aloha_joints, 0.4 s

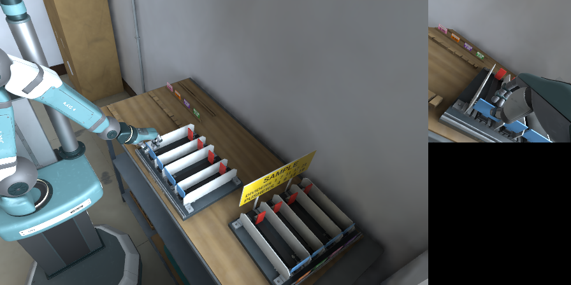R joints -89 5 144 -14 9, 45 426 113, -9 14 -99, 13 98 13, 10, tips 14 35 124, 25 59 126, 8 59 125. Torso joints 589. Base. Camera 776 116 948, -53 46 -72, 60 80 7
[-1.559, 0.094, 2.510, -0.247, 0.152, 0.10, 0.014, 0.035, 0.124, 0.025, 0.059, 0.126, 0.008, 0.059, 0.125, 0.589, 0.000, 0.000, 0.000]

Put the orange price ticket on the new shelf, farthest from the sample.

[-1.561, 0.186, 2.250, -0.078, 0.152, 0.15, 0.015, 0.032, 0.124, 0.024, 0.062, 0.126, 0.007, 0.062, 0.125, 0.589, 0.000, 0.000, 0.000]
